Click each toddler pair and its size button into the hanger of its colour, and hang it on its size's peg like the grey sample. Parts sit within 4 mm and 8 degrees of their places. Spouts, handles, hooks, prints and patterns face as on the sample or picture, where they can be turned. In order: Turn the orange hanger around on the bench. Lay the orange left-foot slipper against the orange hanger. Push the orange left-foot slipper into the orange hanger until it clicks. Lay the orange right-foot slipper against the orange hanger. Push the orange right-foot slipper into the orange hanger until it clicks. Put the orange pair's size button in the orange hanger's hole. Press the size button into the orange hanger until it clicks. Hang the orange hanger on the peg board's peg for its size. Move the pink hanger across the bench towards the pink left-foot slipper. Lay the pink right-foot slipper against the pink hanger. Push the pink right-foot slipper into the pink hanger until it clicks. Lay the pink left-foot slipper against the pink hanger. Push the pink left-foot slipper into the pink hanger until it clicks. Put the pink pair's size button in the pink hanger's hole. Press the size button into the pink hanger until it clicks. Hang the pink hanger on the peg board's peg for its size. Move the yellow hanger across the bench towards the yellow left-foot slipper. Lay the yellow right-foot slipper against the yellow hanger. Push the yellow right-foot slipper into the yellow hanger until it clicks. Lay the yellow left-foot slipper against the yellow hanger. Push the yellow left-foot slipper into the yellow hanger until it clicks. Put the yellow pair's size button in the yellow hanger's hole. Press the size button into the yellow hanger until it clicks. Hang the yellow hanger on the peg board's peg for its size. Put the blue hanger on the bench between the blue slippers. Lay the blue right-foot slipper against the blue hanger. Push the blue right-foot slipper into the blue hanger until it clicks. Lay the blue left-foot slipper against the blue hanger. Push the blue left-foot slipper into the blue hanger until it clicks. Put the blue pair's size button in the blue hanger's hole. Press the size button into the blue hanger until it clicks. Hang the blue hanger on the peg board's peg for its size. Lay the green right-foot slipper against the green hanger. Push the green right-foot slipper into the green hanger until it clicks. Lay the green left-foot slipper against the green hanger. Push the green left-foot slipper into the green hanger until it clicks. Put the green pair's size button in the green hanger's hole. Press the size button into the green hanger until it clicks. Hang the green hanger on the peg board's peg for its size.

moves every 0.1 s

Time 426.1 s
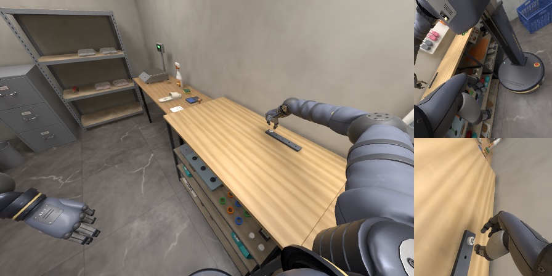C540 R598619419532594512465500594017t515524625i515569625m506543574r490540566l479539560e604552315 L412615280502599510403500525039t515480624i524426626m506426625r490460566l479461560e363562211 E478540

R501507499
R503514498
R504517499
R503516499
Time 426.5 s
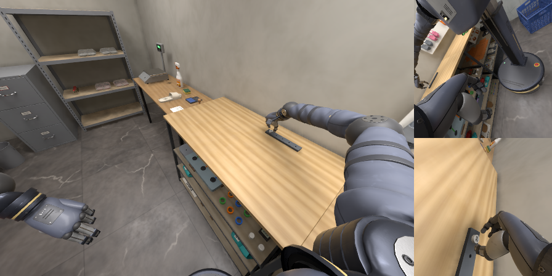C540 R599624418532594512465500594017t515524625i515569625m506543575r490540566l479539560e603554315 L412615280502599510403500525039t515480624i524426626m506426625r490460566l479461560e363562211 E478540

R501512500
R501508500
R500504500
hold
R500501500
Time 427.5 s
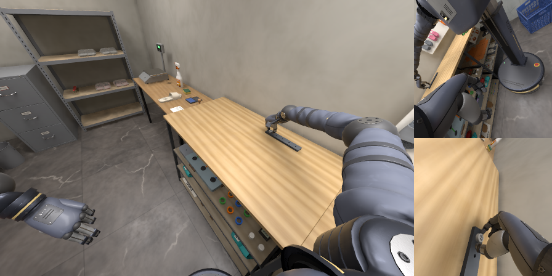C540 R599627418532594512465500594011t514529625i515567626m506543574r490540566l479539560e603556316 L412615280502599510403500525039t515480624i524426626m506426625r490460566l479461560e363562211 E478540

Rt501507500i500495500
Rt501506500i501493500
Rt501507500
Rt501505498i500495498m500500499l500500499
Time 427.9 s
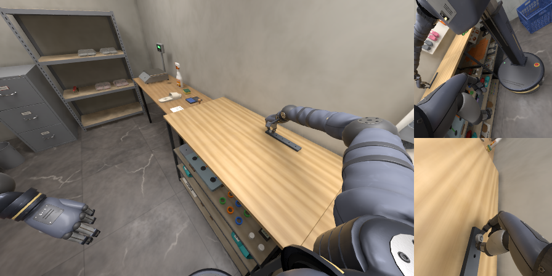C540 R599627419532594512465499594007t514531626i515564627m506543574r490540566l479539560e603556316 L412615280503599510403500525039t515480624i524426626m506426625r490460566l479461560e363562211 E478540

Rt501509497i501491497m500500497r500500498l500500498
Rt502513495i502488495r500500497l501500497
Rm500500497r500500497
Rt502514496i502488496m500500497r500500497l501501497
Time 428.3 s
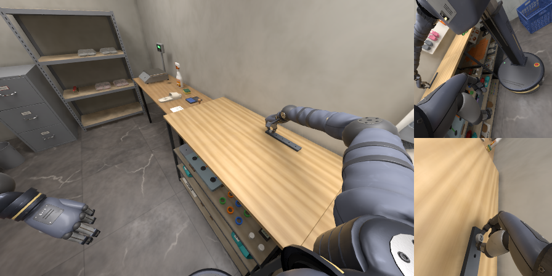C540 R599627418532594512465500594007t514532624i516563625m506544571r490540563l479539556e603556316 L412615280502599510403500525039t515480624i524426626m506426625r490460566l479461560e363562211 E478540

Rm500500497r500500497
Rm500500497r500500497l500500498
Rm500500497r500500497l500500498
R500500500
R500494500499498500500m500500497r500501497l500501498
R499486500498496500500t502512497i501489497m500500497l500501498e501493499 Le500501500
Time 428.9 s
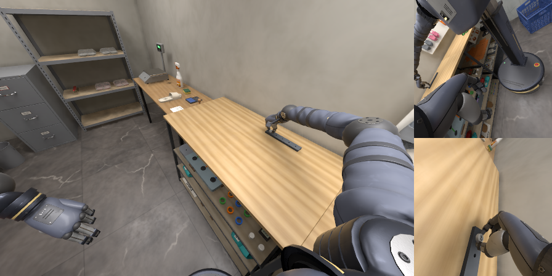C540 R599627418532594512464500593006t515532624i516563625m506544566r490540559l479540553e603555316 L412615280502599510403500525039t515480624i524426626m506426625r490460566l479461560e363562211 E478540

R494476497497493500500t501508498i501492498e503489497
R487470491496490501500t501507499i501493499m500501499r500502500
R477472479494486502500m500501501r500501501l500500501
R469478468493483502500t501507498i501492498m500500502
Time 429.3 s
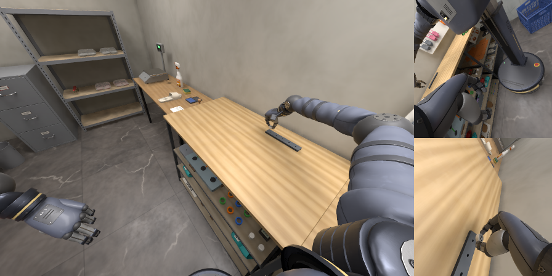C540 R594616414529595511450505587007t515532625i515564626m506544564r490542558l478541552e607551312 L412615280502599510403500525039t515480624i524426626m506426625r490460566l479461560e363562211 E478540

R465484460492479502500
R463488457491477502500t501509497i501491497
R462491456491476503500t501510497i501490497m500500499
R461492456491475504500t501511497i501489497m500501498r499501499l501500499e508498490
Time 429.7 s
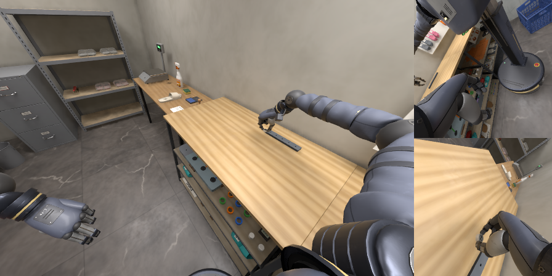C540 R577610396523597508424512564007t515532625i515563625m506544566r490542558l478541553e613551305 L412615280502599510403500525039t515480624i524426626m506426625r490460566l479461560e363562211 E478540

R462496456491474504500t501512497i502488497r499501498l501501499e505498494
R461499456492474504500t501513496i502487496m500501498e504501495
R462505456493475504500l500501499e502502498
R462508456493476504500
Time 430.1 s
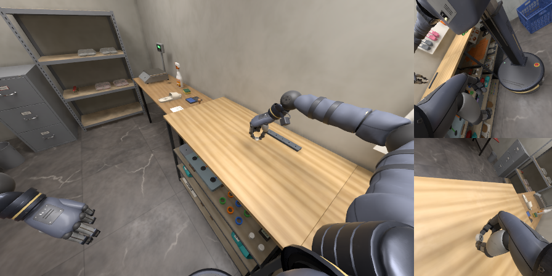C540 R560609377515599505405513530007t515532625i515563626m506545563r490543557l478542552e616550302 L412615280502599510403500525039t515480624i524426626m506426625r490460566l479461560e363562211 E478540

R462511457494477504500
R464511458495479504500
R468510464496484503500
R474508470497488502500
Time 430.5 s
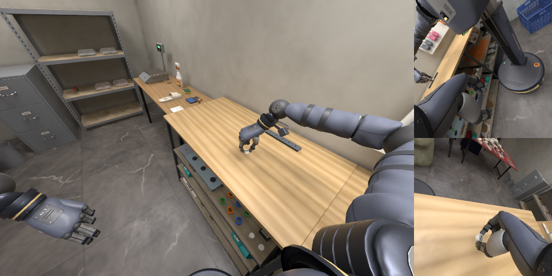C540 R545613359510600502400510499007t515532625i515563625m506545563r489543556l478542551e615552303 L412615280502599510403500525039t515480624i524426626m506426625r490460566l479461560e363562211 E478540

R481506478497492502500t501511497i502489497
R487504485498495502500t500508498i501492498
R494502493t500507498i501494498m500499502r500500501l501499501
Ri501493498m500499503r500499502l501499502
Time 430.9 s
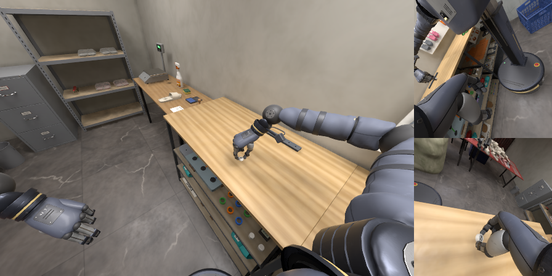C540 R539615352507600501401507490007t515532625i515564626m506545563r490543557l478542551e615552304 L412615280502599510403500525039t515480624i524426626m506426625r490460566l479461560e363562211 E478540

R500500500
Rm500500502
B500500501
B500500511
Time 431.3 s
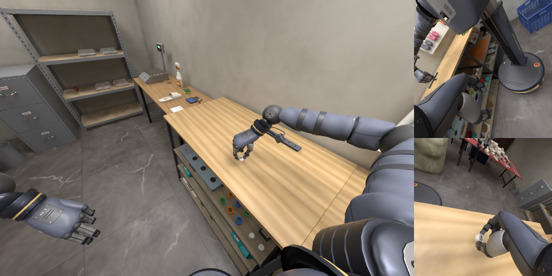C540 R539615352507600500401507490007t514532625i515564625m506544566r490542559l479541553e615552303 L412615280502599510403500525039t515480624i524426626m506426625r490460566l479461560e363562211 E478540

B500500528
R499500500 L499500499 B500500546
B500500556
R497499499 B500500559
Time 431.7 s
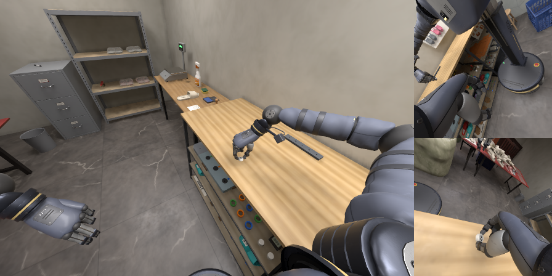C540 R539615352507600500401507490007t514532625i515564625m506544566r490542559l479541553e617552301 L412615280502599510403500525039t515480624i524426626m506426625r490460566l479461560e363562214 E478540

B500500552
R501500500 B500500538
B500500519
B496500504
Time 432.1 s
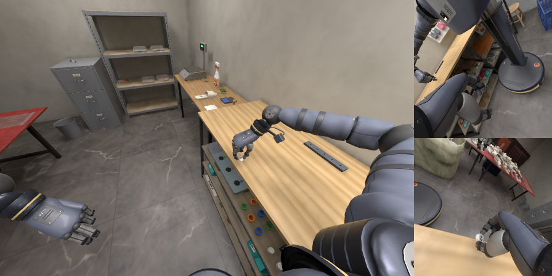C540 R538615352507600500401507490007t514532625i515564625m506544566r490542559l479541553e615552304 L412615280503599510403500525039t515480624i524426626m506426625r490460566l479461560e364562211 E478540

R502500500 L501500501 B487500498
B475500498
B463500500
B453500500
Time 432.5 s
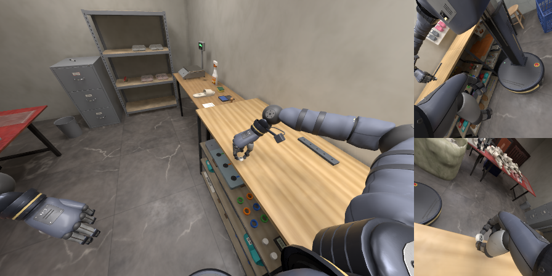C540 R539616352507600500401507490007t514532625i515564625m506544566r490542559l479541553e615552303 L412615280503600510403500525039t515480624i524426626m506426625r490460566l479461560e364562210 E478540

B446500500
L501499499 B441500500
R501500500 B437500500
B435500500
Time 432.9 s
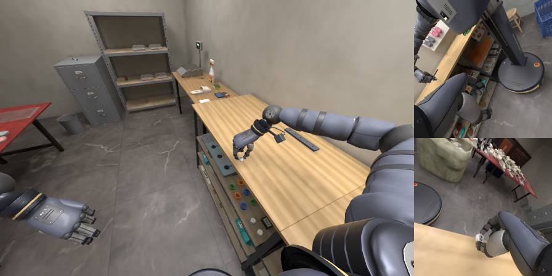C540 R539615352507600500401507490007t514532625i515564625m506544566r490542559l479541553e613552307 L412615280503599510403500525039t515480624i524426626m506426625r490460566l479461560e362562214 E478540

B436500500
B440500500
B446500500
B453500500
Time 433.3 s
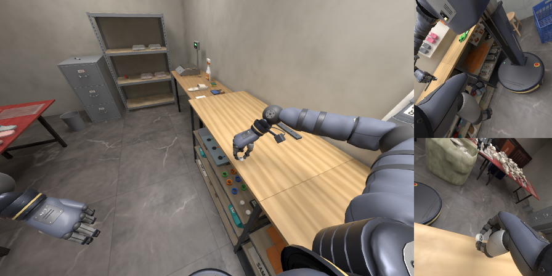C540 R539615352507600501401507490007t514532625i515564625m506544566r490542559l479541553e613553307 L412615280502599510403500525039t515480624i524426626m506426625r490460566l479461560e362562214 E478540

B462500500
B473500500
B486500500
B496500499
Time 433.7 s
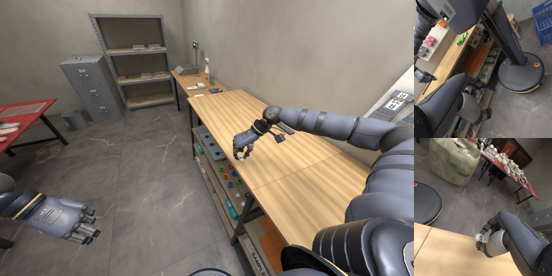C540 R539615353507600501401507490007t514532625i515564625m506544566r490542559l479541553e614553305 L412615280502599510403500525039t515480624i524426626m506426625r490460566l479461560e363562212 E478540

B500500495
B501500489
B500500482
B500500475
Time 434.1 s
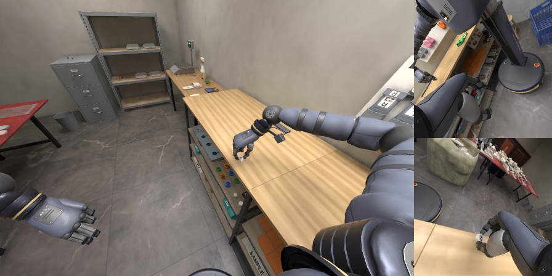C540 R539615352507600500401507490007t514532625i515564625m506544566r490542559l479541553e614552305 L412615280503599510403500525039t515480624i524426626m506426625r490460566l479461560e363562210 E478540

R501500499 B500500469
B500500464
B500500459
R501500500 L501500500 B500500453
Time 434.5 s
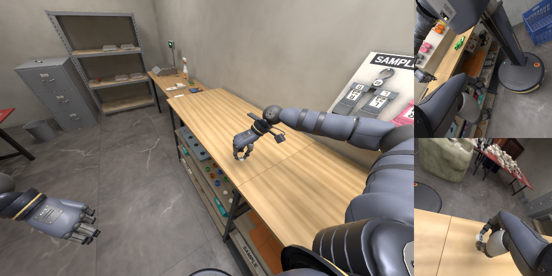C540 R539615352507600500401507490007t514532625i515564625m506544566r490542559l479541553e613552305 L412615280503599510403500525039t515480624i524426626m506426625r490460566l479461560e364562208 E478540

B500500448
B500500443
R501500500 B500500439
L500500501 B500500435
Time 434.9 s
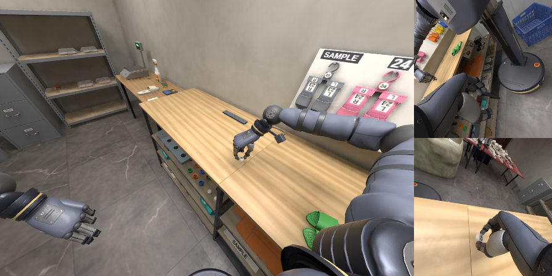C540 R539615352507600500401507490007t514532625i515564625m506544566r490542559l479541553e613552306 L412615280503599510403500525039t515480624i524426626m506426625r490460566l479461560e364562208 E478540

B500500431
B500500427
B500500424
B500500421
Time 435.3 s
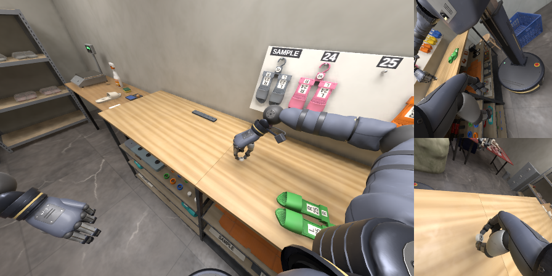C540 R539615352507600500401507490007t514532625i515564625m506544566r490542559l479541553e612553307 L412615280503599510403500525039t515480624i524426626m506426625r490460566l479461560e364562207 E478540

B500500419
R501499499 B500500417
B500500416
B500500415
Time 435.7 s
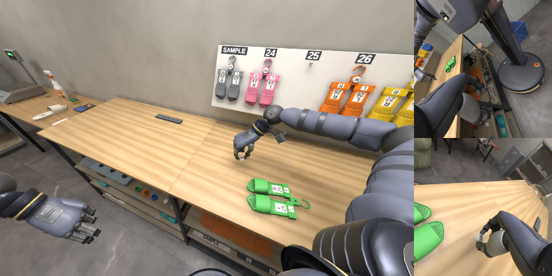C540 R539615352507600500401507490007t514532625i515564625m506544566r490542559l479541553e612553307 L412615280503599510403500525039t515480624i524426626m506426625r490460566l479461560e364562207 E478540

B500500415
B500500415
B500500416
B500500416
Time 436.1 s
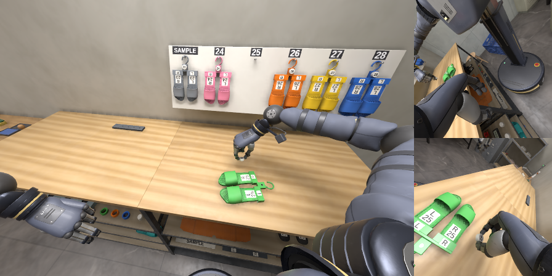C540 R539615352507600500401507490007t514532625i515564625m506544566r490542559l479541553e612553307 L412615280503599510403500525039t515480624i524426626m506426625r490460566l479461560e364562207 E478540

B500500418
B500500420
B500500423
B500500425
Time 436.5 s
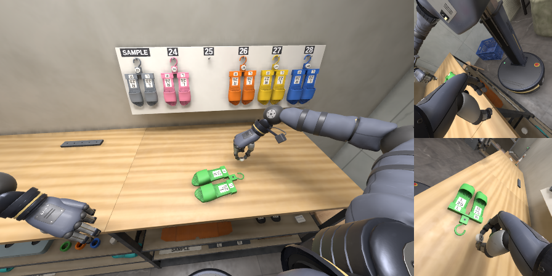C540 R539615352507600500401507490007t514532625i515564625m506544566r490542559l479541553e612553306 L412615280502599510403500525039t515480624i524426626m506426625r490460566l479461560e363562207 E478540

R499500500 B500500429
B500500432
B500500437
B500500441
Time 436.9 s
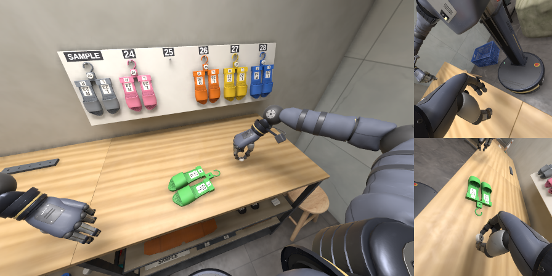C540 R539615352507600500401507490007t514532625i515564625m506544566r490542559l479541553e613553306 L412615280502599510403500525039t515480624i524426626m506426625r490460566l479461560e363562208 E478540

B500500446
B500500451
B500500456
B500500461
